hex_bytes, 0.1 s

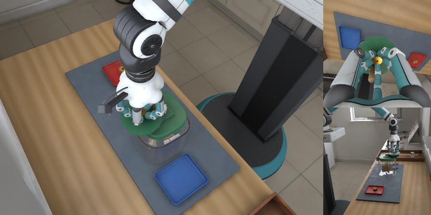R -21 537 341, 0 100 0, 12 0 99, 20, tips 0 -17 146, 16 -7 146, 12 13 145, -9 16 145, -18 -4 145. Base. Camera 766, 5 83 55, 100 -6 0

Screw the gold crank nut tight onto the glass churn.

7FB7FB801802800899F808008008008008008007F180C7F98008008007FF7EE7FF800800800
